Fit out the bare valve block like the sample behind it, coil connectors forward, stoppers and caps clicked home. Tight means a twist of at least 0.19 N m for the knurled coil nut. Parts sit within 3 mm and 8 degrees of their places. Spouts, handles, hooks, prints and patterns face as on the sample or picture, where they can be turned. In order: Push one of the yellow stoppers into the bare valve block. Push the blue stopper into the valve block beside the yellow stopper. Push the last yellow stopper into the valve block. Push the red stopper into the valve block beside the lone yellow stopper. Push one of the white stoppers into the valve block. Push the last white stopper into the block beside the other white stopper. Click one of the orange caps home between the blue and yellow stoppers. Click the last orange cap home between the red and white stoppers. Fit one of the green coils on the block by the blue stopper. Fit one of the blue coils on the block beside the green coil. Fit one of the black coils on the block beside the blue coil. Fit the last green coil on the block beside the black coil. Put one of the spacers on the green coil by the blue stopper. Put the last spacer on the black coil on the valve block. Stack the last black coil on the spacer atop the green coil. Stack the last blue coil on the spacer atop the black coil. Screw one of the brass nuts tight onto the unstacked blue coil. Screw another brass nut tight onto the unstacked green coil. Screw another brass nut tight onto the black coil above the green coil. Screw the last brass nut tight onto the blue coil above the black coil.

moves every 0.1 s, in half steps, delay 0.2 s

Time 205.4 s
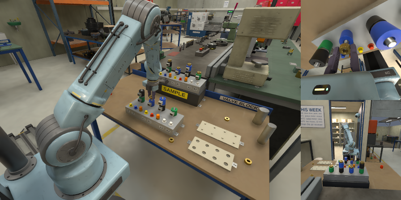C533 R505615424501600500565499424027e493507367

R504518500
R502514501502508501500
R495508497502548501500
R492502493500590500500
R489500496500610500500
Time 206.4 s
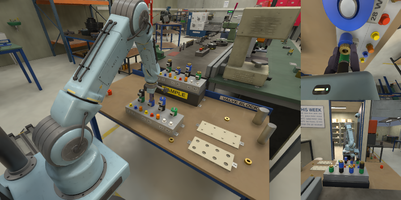C533 R502619424500600500452500412027e482506374

R494500510499614502500e453504528
R496502511499614502500e456506527
R499502513500614500500
R502502513499612502500
R504502512499614502500
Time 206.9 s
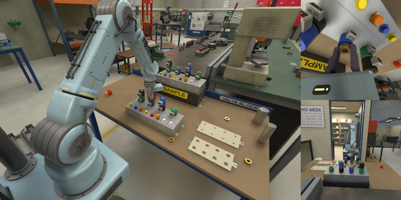C533 R500619426500600500401500489027e472506381

R507502511500616500500
R510502511500614500500
R512502507499614502500
R513502505499612502500
R515502502500612500500
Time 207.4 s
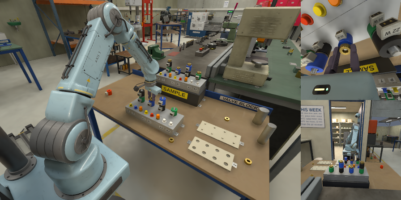C533 R501618430500600500452500588027e459511389

R516502500500612500500
R515502498500614500500e462530529
R516502493500614500500e462532529
R515502490500614500500
R512502488500614500500
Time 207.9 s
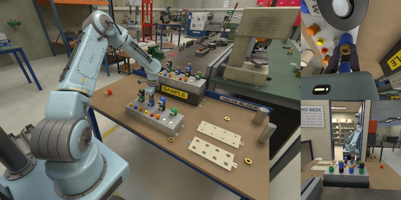C533 R504618430500600500543500590027e451516395

R510502487500612500500
R506502485500612500500
R505502484500612500500
R501502482498614499500
R499504483498614499500e461550523
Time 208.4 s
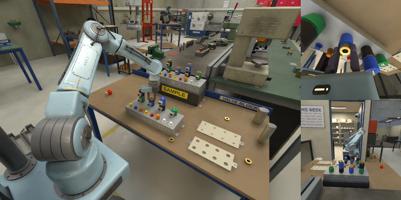C533 R506618428500600500600500505027e442525401

R496504484500614500500e462552521
R494502487500606500500e465550519
R496502491497566501500e479532511
hold
R502502497500504500500
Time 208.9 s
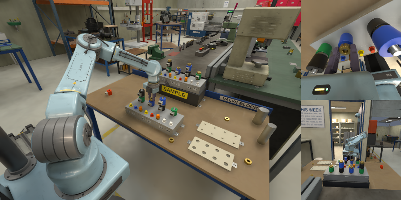C533 R505618425500600500556500417027e431538407

R502502497500500500500
hold
R500500500500500500500
hold
hold
hold
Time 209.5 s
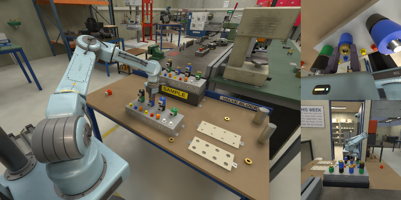C533 R505618425500600500554500416027e431538407

R500500500500498500510
R500500500500498500508
hold
hold
R500502500500496500500
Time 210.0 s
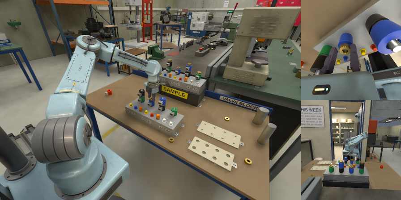C533 R505618425500600500555500416035e431538407

R504502500500462500500
R512502503499416502500
R512500507499392502500
R509500512500388500500
R502498515501386498500
R500498516500386500500
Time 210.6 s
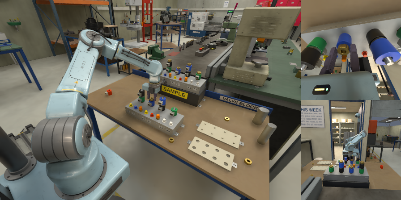C533 R507619425500600500589500455035e437532404

R495500516500388500500
R494500515500388500500e532470482
R491498511500386500500e530472481
R488500509500386500500
R486500508500386500500
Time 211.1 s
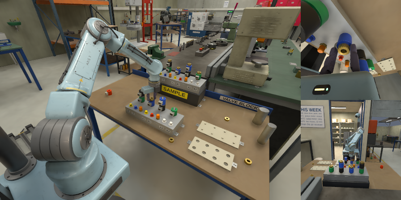C533 R506619430500600500577500564035e448520398

R485498505500388500500
R484498500500388500500
R483500497500388500500
R485500494500386500500
R486500492498386499500
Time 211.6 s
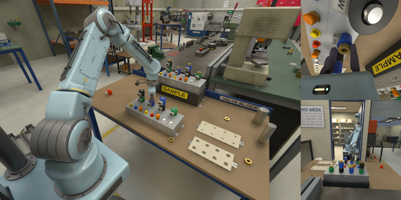C533 R502619431500600500481500598035e457512391

R490498489500386500500
R491500488500388500500
R496500484500388500500
R498500485500386500500e536488475
R502500485500388500500
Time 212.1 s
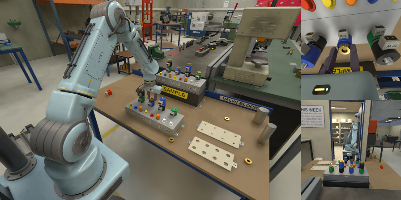C533 R500619428500600500405500530035e468507383

R504500486500388500500
R508498486500388500500
R510500487500388500500
R512500491500386500500
R515500495502386501500
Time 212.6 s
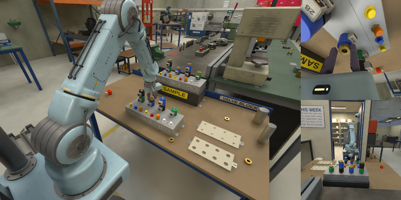C533 R500619425500600499420500440035e477505378

R515500498502388501500
R516500500500386500500e540510480
R513500505500388500500e535512484
R511500509500390500465
R509500505500426500500
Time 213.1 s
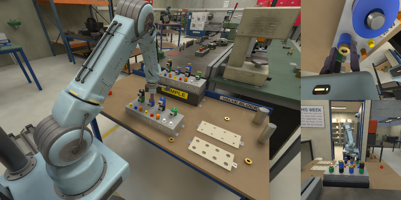C533 R504619423500600499526499403035e491508370

R502500504500470500500
hold
hold
R501500498500500500500
R501500498500504500500
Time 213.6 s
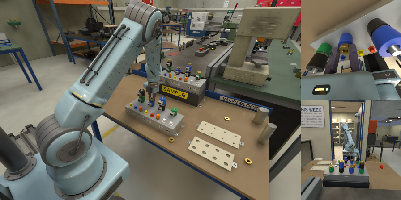C533 R506619425500600500565500424027e494509369

R498500496500538500500
R492500493500584500500
R489500496500608500500
R488500497500614500500
R488500500500614500500
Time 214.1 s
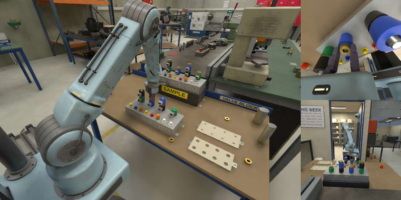C533 R504619424500600500529500404027e489507371

R487500502500614500500
R490500506500614500500
R490502508500612500500
R492502509500614500500e449502530
R495502513500614500500
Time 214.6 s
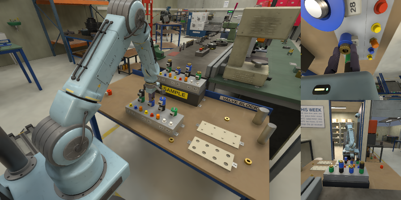C533 R501619424500600500438500421027e480506376

R497502512500614500500
R501502514499612502500
R503502514499614502500
R507502511500612500500
R510502511500614500500
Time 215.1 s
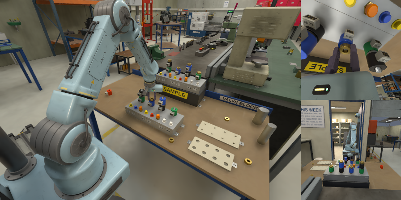C533 R500619428500600500404500527027e466508384

R513502510499616502500
R515502506499612502500
R516502505500612500500e461526530
R516504500500614500500
R515504498500612500500
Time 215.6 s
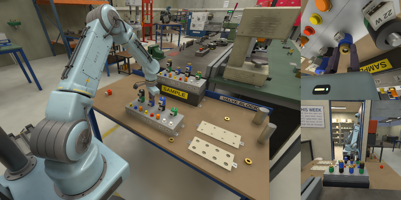C533 R502619430500600500467500594027e458512390

R516504493498612499500
R515504490498612499500
R513504489500612500500
R511504486500612500500
R509504485498614499500
